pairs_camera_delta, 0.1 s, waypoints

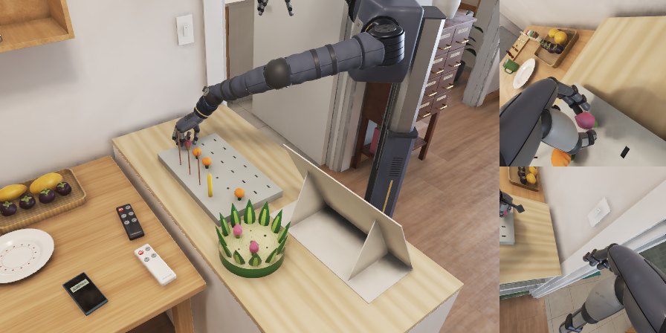R 101 -596 1633, -1 80 60, -100 -5 4, 96, tips 15 -12 123, 21 106 124, 4 106 125, -13 107 122, -28 104 102. L -235 -94 1606, -2 80 60, 99 -9 14, 31, tips 15 -24 125, 24 -69 125, 6 -70 125, -10 -40 66, -21 -39 59. Base. Camera 959, 2 -80 -60

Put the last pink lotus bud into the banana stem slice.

R: position x=+0 y=+0 z=-1 | L: position x=+0 y=-1 z=-1 rotation rx=+0.2 ry=-0.1 rz=-0.2 grip=-12 thumb thumb_x=+0 thumb_y=-8 thumb_z=+0 index index_x=+0 index_y=+7 index_z=+0 middle middle_x=+0 middle_y=+6 middle_z=+0 ring ring_x=+0 ring_y=+0 ring_z=+0 little little_x=+0 little_y=+0 little_z=+0 | base forward=+0 left=+0 turn_left=+0.0
